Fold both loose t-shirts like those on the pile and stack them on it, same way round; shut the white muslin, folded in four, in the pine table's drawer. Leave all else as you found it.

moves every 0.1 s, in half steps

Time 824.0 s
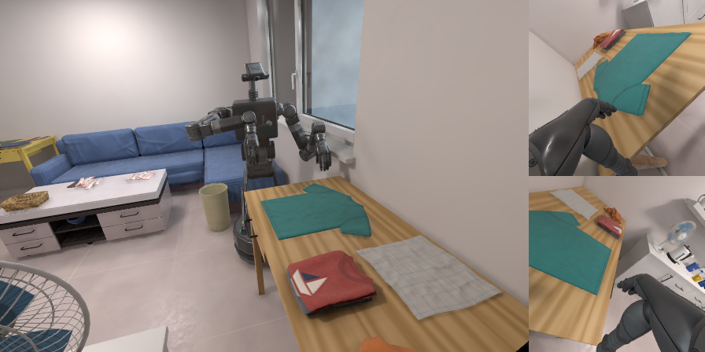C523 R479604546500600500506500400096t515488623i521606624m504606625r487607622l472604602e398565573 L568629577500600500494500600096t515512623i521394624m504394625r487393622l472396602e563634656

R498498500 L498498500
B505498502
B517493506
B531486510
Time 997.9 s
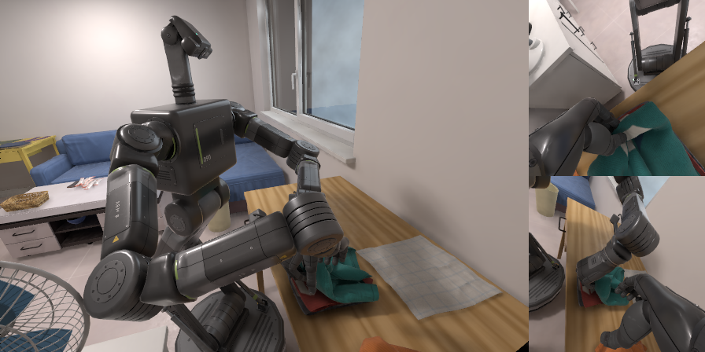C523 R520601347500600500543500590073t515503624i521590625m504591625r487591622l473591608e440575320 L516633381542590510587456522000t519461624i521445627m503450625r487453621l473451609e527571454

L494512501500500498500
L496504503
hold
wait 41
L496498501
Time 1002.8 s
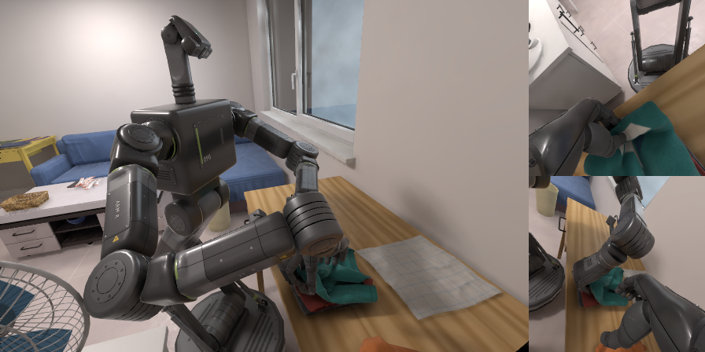C523 R520601347500600500543500590073t515503624i521590625m504591625r487591622l473591608e440575320 L515634380542590510588457522006t517462623i522442627m504442625r487440623l470439611e526572453

L488498500498500502500t497524501i498482499m500484500r501484499l502485499
L488498500498500502500t499513500i499489499m500491499l502493499
L488498500498500502500t500503500i499496499l501497499
L486498498501500504500
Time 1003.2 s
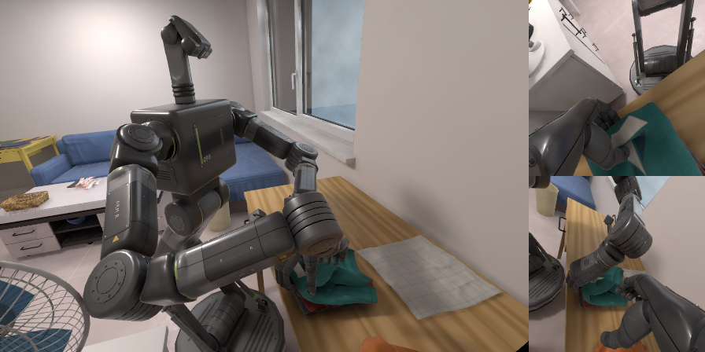C523 R520601347500600500543500590073t515503624i521590625m504591625r487591622l473591608e440575320 L512635380540591510588459522044t515483624i521424625m504425625r488424622l473423610e525573453

L482496499
L480494499498500502500
L480492499498500502500
L484492501499500504500
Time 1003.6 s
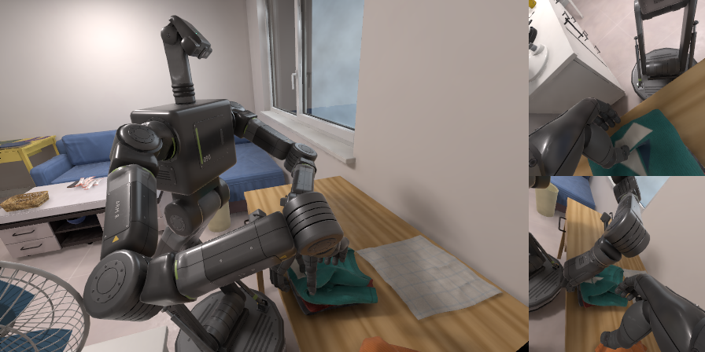C523 R520601347500600500543500590073t515503624i521590625m504591625r487591622l473591608e440575320 L508634379538592509589461522042t515482624i521424625m504425625r488424622l473422609e524573452

L488490502499500504500
L495486505499498504500
L497480509499496506500
L500472512497494507500e518484513
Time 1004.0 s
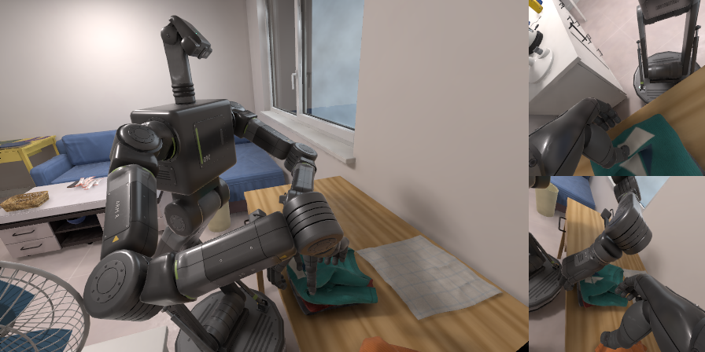C523 R520601347500600500543500590073t515503624i521590625m504591625r487591622l473591608e440575320 L507631379535593509590464524042t515482624i521424625m504425625r488424622l473422609e525573453

L499466516497490509500e525474518
L499458518498488511500e526476524
L499452520496486511500e523484529
L500446524496482513500
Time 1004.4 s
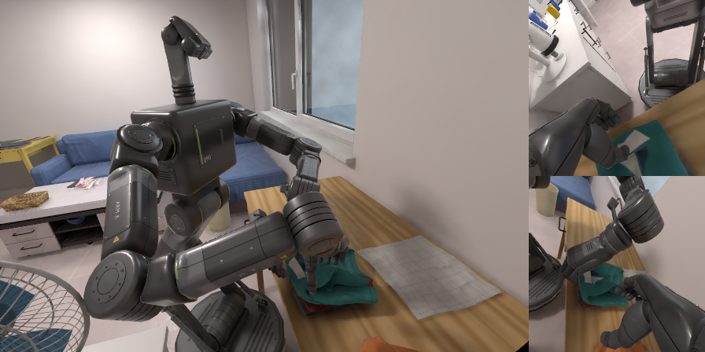C523 R520601347500600500543500590073t515503624i521590625m504591625r487591622l473591608e440576320 L506624382528596509590471531042t515482624i521424625m504425625r488424622l473422609e530569458

L501440528494480513500
L501436532494478513500
L503436532494480513500
L502458522496486511500
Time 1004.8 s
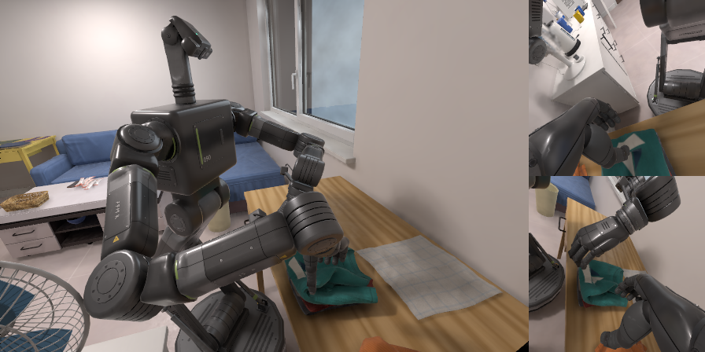C523 R520601347500600500543500590073t515503624i521590625m504591625r487591622l473591608e440575320 L506611388517598509587481546042t515482624i521424625m504425625r488424622l473422609e535567467

L501484508
L498498502
L498498500
hold
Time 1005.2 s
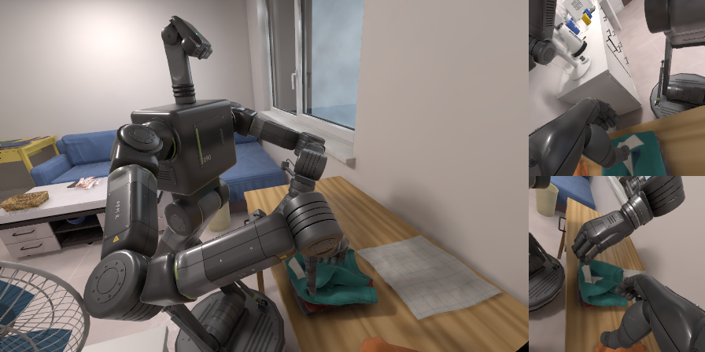C523 R520601347500600500543500590073t515503624i521590625m504591625r487591622l473591608e440575320 L507610389515599508586483548042t515482624i521424625m504425625r488424622l473422609e535567469

hold
L503500508498494500500
L508502509498486502500
L512506512497480505500
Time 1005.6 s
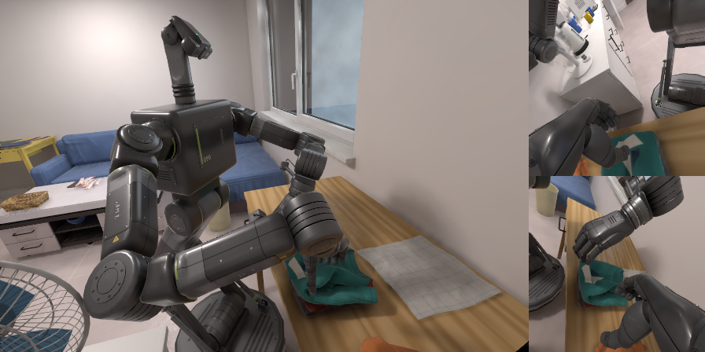C523 R520601347500600500543500590073t515503624i521590625m504591625r487591622l473591608e440575320 L507610390514599508584484552042t515482624i521424625m504425625r488424622l473422609e535568471

L514506512495476507500
L514506514495474507500
L515506516495472507500
L517508516493470507500
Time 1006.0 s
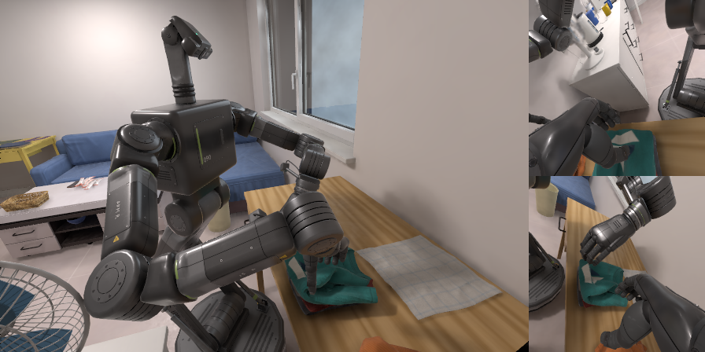C523 R520601347500600500543500590073t515503624i521590625m504591625r487591622l473591608e440575320 L510612392508599507574489566042t515482624i521424625m504425625r488424622l473422609e536571478

L519508515491468508500
L519508517491468506500
L519510519491466506500
L519510519491466506500e496510551
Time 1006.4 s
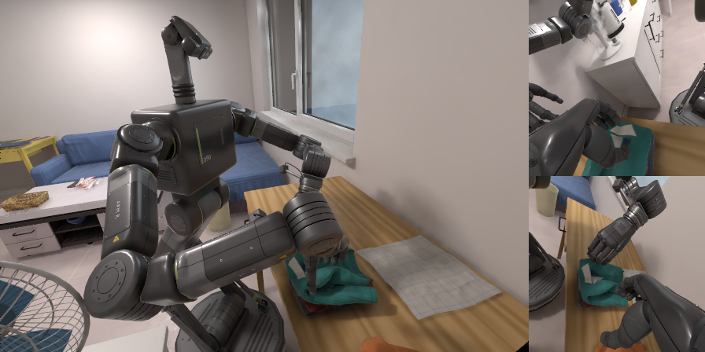C523 R520601347500600500543500590073t515503624i521590625m504591625r487591622l473591608e440575320 L514614395502600502557497582042t515482624i521424625m504425625r488424622l473422609e535575488

L519510519491466506500
L519508519491466506500
L519510519489464506500
L519510519488464504500
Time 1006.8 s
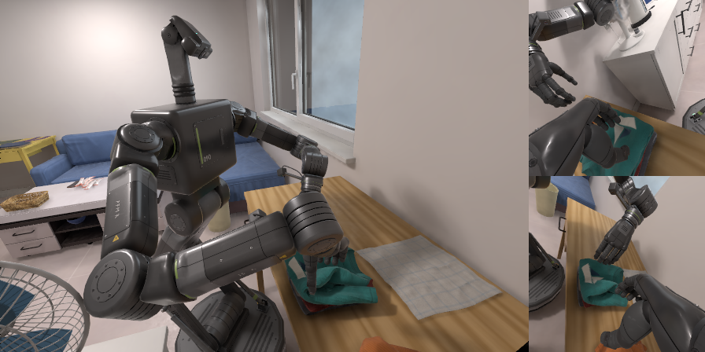C523 R520601347500600500543500590073t515503624i521590625m504591625r487591622l473591608e440575320 L518616398498600495535505593042t515482624i521424625m504425625r488424622l473422609e533577499

L517510519490466502500
L517508519490468502500
L517508518490468502500
L515508516490468502500
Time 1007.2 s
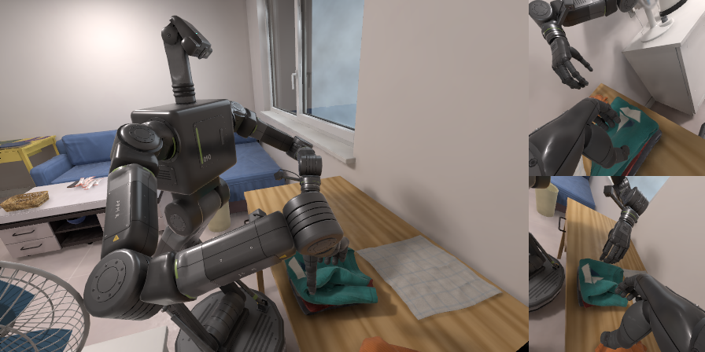C523 R520601347500600500543500590073t515503624i521590625m504591625r487591622l473591608e440575320 L522618401498599488512512599042t515482624i521424625m504425625r488424622l473422609e530581508

L515508516490472500500
L512508514492474499500
L510508515492476499500
L508504511494478499500
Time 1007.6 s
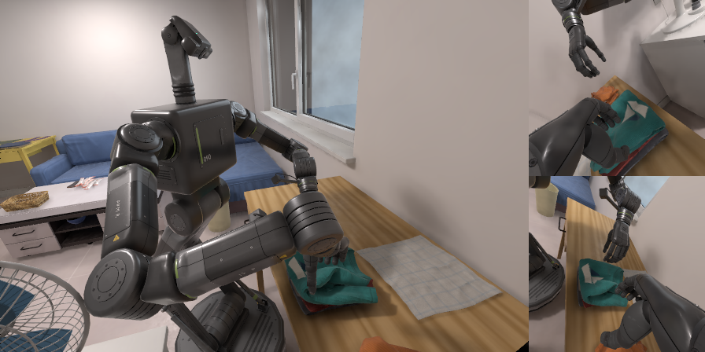C523 R520601347500600500543500590073t515503624i521590625m504591625r487591622l473591608e440575320 L525620403501598482493518598042t515482624i521424625m504425625r488424622l473422609e525585514

L508504511494482499500
L505502507496490499500
hold
hold
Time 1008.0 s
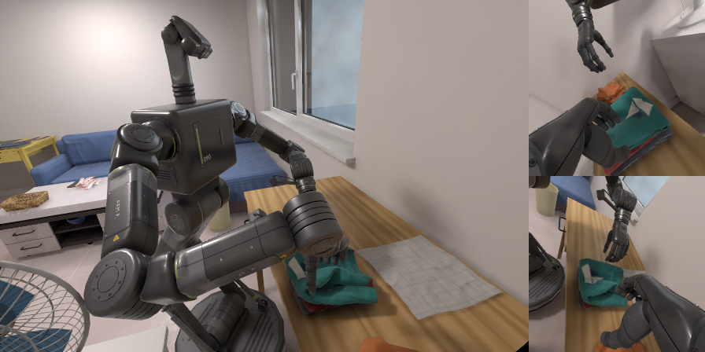C523 R520601347500600500543500590073t515503624i521590625m504591625r487591622l473591608e440575320 L526621404503598479485521597042t515482624i521424625m504425625r488424622l473422609e523587516

hold
hold
L498498500
L498500498
hold
hold
L498498502
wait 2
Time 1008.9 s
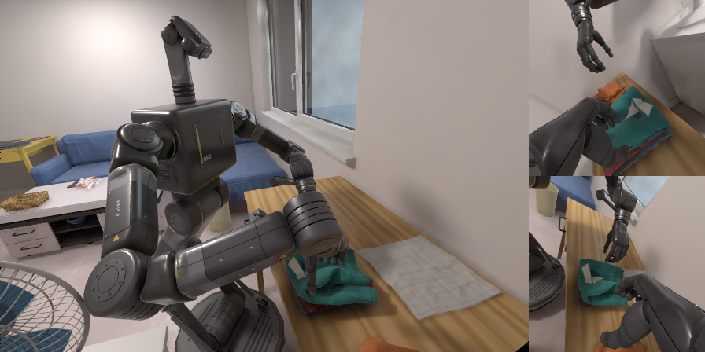C523 R520601347500600500543500590073t515503624i521590625m504591625r487591622l473591608e440575320 L526621404503598479485521597042t515482624i521424625m504425625r488424622l473422609e523588516

Lt515495501i501489500m500495502r500499500
Lt541473493i503467496m500477503r499488501l499496500
Lt552451477i505444482m500454498r498471499l496488498
Lt538436461i505448476m500439485r496443485l491469488
